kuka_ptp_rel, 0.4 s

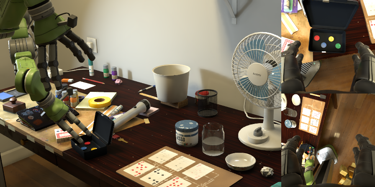R joints 51 1 97 27 87 -158 144, 428 -518 416, 29 9 -95, -43 -87 -22, 126, tips 18 -74 147, 18 74 147, -18 74 147, -18 -74 147. L joints -71 11 20 60 9 -120 -126, 346 -167 93, 47 27 -84, 56 -83 4, 126, tips 18 74 146, 18 -74 147, -18 -74 147, -18 74 147. Torso joints 789. Camera 657 -1583 731, -5 94 -34, 100 3 -6

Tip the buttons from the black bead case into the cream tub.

L: PTP_REL {A1 0.01, A2 0.39, A3 -0.49, A4 -0.62, A5 -0.18, A6 0.66, A7 -3.36}
